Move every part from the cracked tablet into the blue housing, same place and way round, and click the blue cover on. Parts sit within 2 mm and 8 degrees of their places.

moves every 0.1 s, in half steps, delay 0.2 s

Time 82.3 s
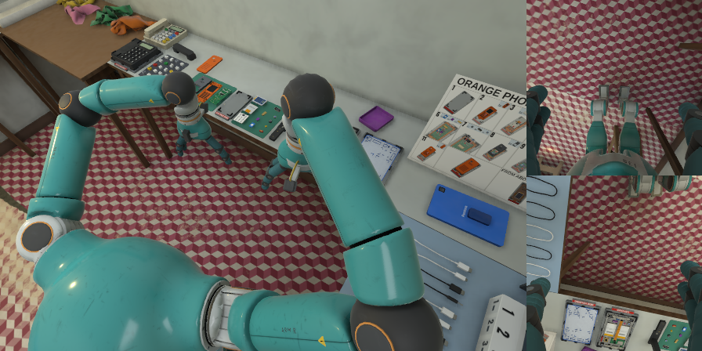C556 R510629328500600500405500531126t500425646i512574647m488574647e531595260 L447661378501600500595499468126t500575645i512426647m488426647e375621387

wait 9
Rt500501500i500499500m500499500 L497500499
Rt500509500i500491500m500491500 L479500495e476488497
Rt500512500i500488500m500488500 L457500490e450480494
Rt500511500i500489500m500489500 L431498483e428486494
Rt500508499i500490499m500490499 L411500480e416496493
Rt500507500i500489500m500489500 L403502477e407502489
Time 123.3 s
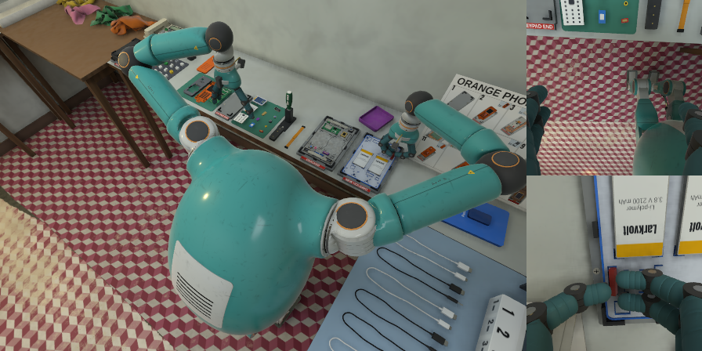C556 R602706408500600500419499558004t500489630i512510631m488510631e616633336 L465661429500600500581499441126t500575645i512426647m488426647e394625441

R502496499501500502500i500501500
R502492499505500504500
R502492499506500508500
R502498499507500510500
R502504499507500510500
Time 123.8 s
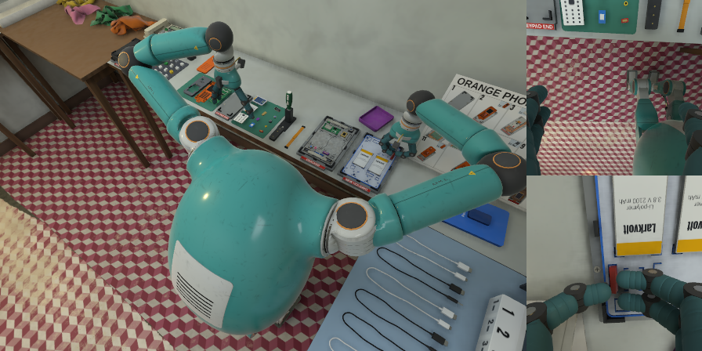C556 R602705407497600503419496558005t500489630i512510631m488510631e617633333 L465661429500600500581499441126t500575645i512426647m488426647e394625441

R502508499506500508500
R500510500
R500510500501500502500
R500506500
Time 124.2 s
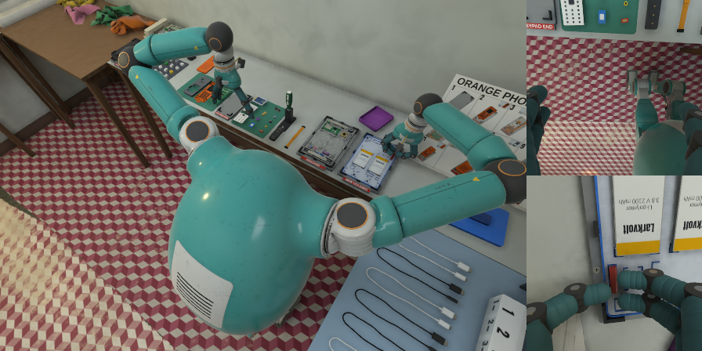C556 R602706407491599507419488558005t500488630i512511631m488510631e618635331 L465661429500600500581499441126t500575645i512426647m488426647e394625441

hold
hold
R500504500
R498506501500502500500
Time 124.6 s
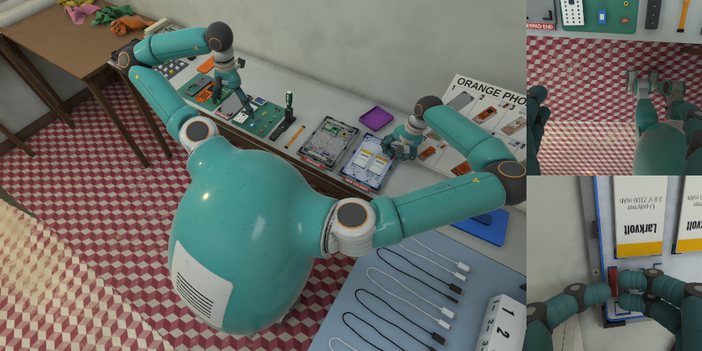C556 R602707407490599507419488558005t500488630i512511631m488510631e618635331 L465661429500600500581499441126t500575645i512426647m488426647e394625441

R498508501
R500508500
hold
hold
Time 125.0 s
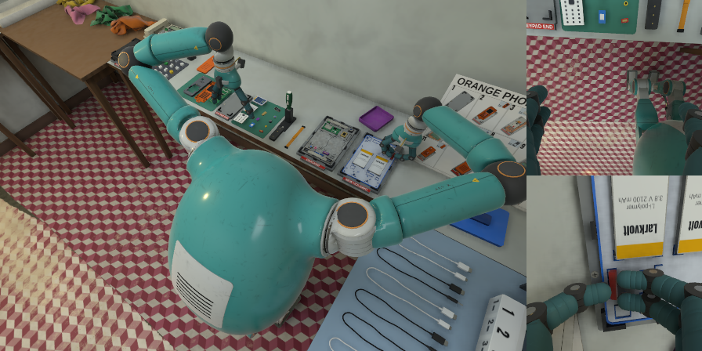C556 R602708407490599507420488558005t500488630i512511631m488510631e618636331 L465661429500600500581499441126t500575645i512426647m488426647e394625441

hold
Rt500505500i500495500m500495500
hold
Rt500505500i500495500m500495500
Rt500501498i500499498m500499498
Rt500503496i500498497m500497497
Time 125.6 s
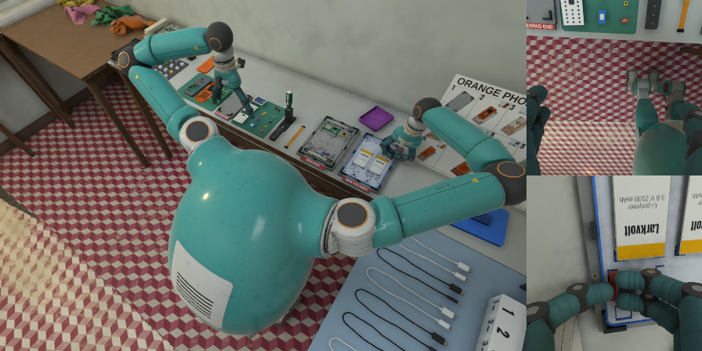C556 R602708407490599508420488558000t500491631i512508632m488508632e618636331 L465661429500600500581499441126t500575645i512426647m488426647e394625441

hold
R500498500t500504497i500497499
R500492500t500504498m500497499
R498490501e498492501
